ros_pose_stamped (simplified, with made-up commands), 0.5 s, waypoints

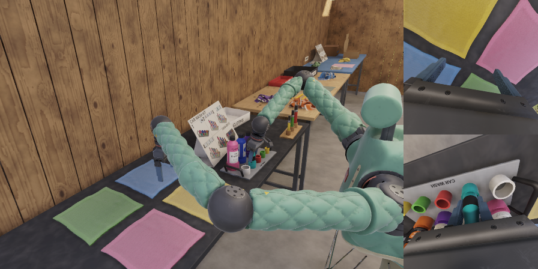R 585 -243 66, 19 -6 -98, 31 95 1, 31. L 888 175 183, 0 0 -100, 0 100 0, 110. Base. Camera 401 1067 774, 31 -87 -39, -95 -32 -5
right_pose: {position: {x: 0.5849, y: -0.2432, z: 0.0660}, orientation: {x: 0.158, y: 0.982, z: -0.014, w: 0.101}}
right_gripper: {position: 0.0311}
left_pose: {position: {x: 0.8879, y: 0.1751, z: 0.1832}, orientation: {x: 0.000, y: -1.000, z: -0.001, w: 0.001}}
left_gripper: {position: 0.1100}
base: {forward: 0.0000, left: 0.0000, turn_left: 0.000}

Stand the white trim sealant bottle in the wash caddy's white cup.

right_pose: {position: {x: 0.5845, y: -0.2423, z: 0.0747}, orientation: {x: 0.158, y: 0.982, z: -0.013, w: 0.101}}
right_gripper: {position: 0.0461}
left_pose: {position: {x: 0.8878, y: 0.1752, z: 0.1833}, orientation: {x: 0.000, y: -1.000, z: -0.001, w: 0.001}}
base: {forward: 0.0000, left: 0.0001, turn_left: 0.000}
